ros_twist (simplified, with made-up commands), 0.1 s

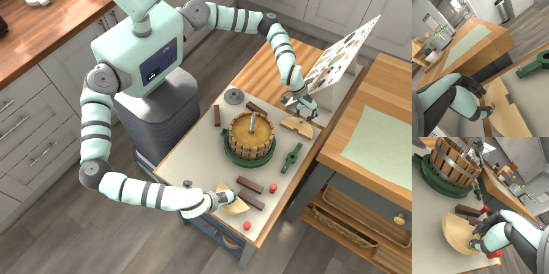R 609 -210 80, 0 10 -99, 51 86 9, 7, tips 14 27 105, 20 47 106, 6 46 106. L 628 257 75, 0 -10 -99, -94 -34 3, 27, tips 12 -20 104, 20 -59 106, 5 -59 105. Base. Camera 793 -448 1016, -37 35 -86, 75 65 -6

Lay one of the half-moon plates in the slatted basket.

right_twist: {linear: {x: -0.061, y: 0.083, z: 0.157}, angular: {x: -0.02, y: 0.00, z: -0.71}}
right_gripper: {position: 0.000}
right_thumb: {thumb_x: 0.000, thumb_y: 0.000, thumb_z: 0.000}
right_index: {index_x: 0.000, index_y: 0.000, index_z: 0.000}
right_middle: {middle_x: -0.004, middle_y: -0.012, middle_z: 0.003}
left_twist: {linear: {x: 0.000, y: 0.000, z: 0.000}, angular: {x: 0.00, y: 0.00, z: 0.00}}
left_gripper: {position: 0.027}
left_thumb: {thumb_x: 0.000, thumb_y: 0.000, thumb_z: 0.000}
left_index: {index_x: 0.000, index_y: 0.000, index_z: 0.000}
left_middle: {middle_x: 0.000, middle_y: 0.000, middle_z: 0.000}
cmd_vel: {linear: {x: 0.000, y: 0.000}, angular: {z: 0.00}}
